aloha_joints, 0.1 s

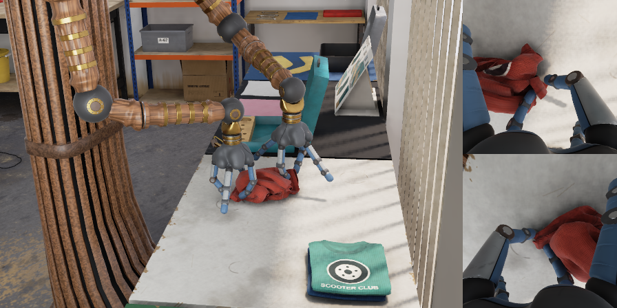R joints 47 7 -90 85 7 -85 31, 460 12 20, 0 -1 -100, 98 18 0, 31, tips 0 -26 179, 145 0 158, 0 25 177, -146 0 158. L joints 44 38 -97 78 39 -76 -62, 610 151 59, 0 0 -100, 28 96 0, 32, tips 0 26 179, 145 0 158, 0 -26 179, -144 0 159. Torso joints 649. Base. Camera 1160 -1630 911, -36 85 -39, 92 38 -3
[0.771, 0.670, -1.694, 1.360, 0.687, -1.333, -1.088, 0.16, 0.000, 0.026, 0.179, 0.145, 0.000, 0.158, 0.000, -0.026, 0.179, -0.144, 0.000, 0.159, 0.828, 0.123, -1.564, 1.478, 0.118, -1.480, 0.542, 0.16, 0.000, -0.026, 0.179, 0.145, 0.000, 0.158, 0.000, 0.025, 0.177, -0.146, 0.000, 0.158, 0.649, 0.000, 0.000, 0.000]

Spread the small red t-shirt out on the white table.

[0.772, 0.671, -1.694, 1.363, 0.686, -1.333, -1.087, 0.16, 0.000, 0.026, 0.179, 0.146, 0.000, 0.157, 0.000, -0.026, 0.179, -0.147, 0.000, 0.157, 0.824, 0.123, -1.561, 1.473, 0.121, -1.478, 0.541, 0.18, 0.000, -0.026, 0.179, 0.146, 0.000, 0.158, 0.000, 0.028, 0.180, -0.145, 0.000, 0.158, 0.648, 0.000, 0.000, 0.000]
